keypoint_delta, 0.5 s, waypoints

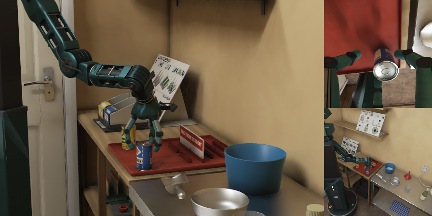R -47 504 1712, 0 100 0, -33 0 -95, 77, tips 0 -47 152, 40 23 153, -41 24 152. Base. Camera 587, 0 22 98, 100 -1 0

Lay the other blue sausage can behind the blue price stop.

R500500501493501481506501519t500509500i493496500m507496500 B500500500
